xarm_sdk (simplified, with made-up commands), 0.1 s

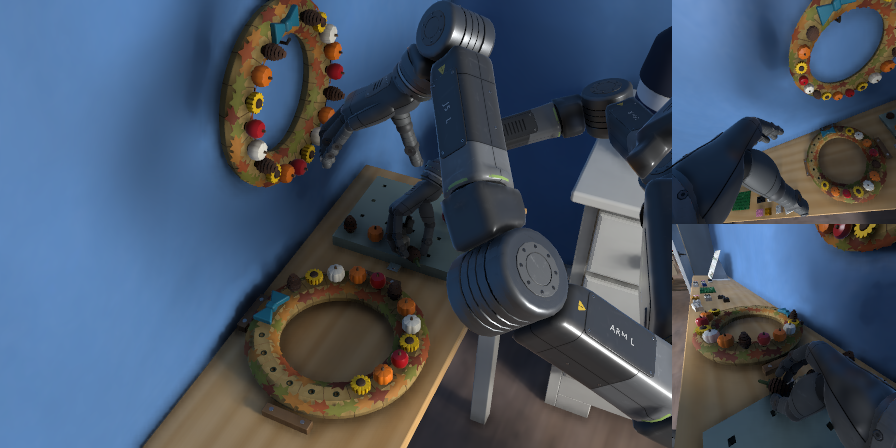R 486 -286 48, -15 57 -81, 89 43 14, 24, tips 15 25 124, 24 64 125, 7 64 126, -10 40 66, -22 39 59. L 501 -13 481, 0 0 -100, -100 0 0, 96, tips 15 12 123, 21 -106 124, 4 -106 125, -13 -107 122, -28 -104 102. Base. Camera 315 853 1139, 21 -72 -66, -97 -23 -5
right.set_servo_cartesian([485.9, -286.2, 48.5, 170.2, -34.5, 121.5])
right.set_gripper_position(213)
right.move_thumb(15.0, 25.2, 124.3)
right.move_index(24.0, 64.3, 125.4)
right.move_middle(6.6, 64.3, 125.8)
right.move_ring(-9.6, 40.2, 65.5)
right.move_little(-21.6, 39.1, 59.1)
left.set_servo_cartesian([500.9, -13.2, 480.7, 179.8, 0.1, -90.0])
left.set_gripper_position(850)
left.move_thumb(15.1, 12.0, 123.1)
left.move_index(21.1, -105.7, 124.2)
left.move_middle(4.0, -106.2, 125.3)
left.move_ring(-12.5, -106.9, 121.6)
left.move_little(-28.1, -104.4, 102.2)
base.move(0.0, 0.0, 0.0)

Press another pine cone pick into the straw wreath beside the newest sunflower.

right.set_servo_cartesian([485.6, -285.4, 66.9, 170.2, -34.6, 121.5])
right.set_gripper_position(52)
right.move_thumb(18.0, 54.2, 114.3)
right.move_index(22.0, 51.3, 120.4)
right.move_middle(5.6, 51.3, 119.8)
right.move_ring(-9.6, 40.2, 62.5)
right.move_little(-20.7, 39.1, 56.2)
left.set_servo_cartesian([500.7, -13.2, 481.2, 179.9, 0.1, -90.0])
base.move(0.0, -0.1, 0.0)
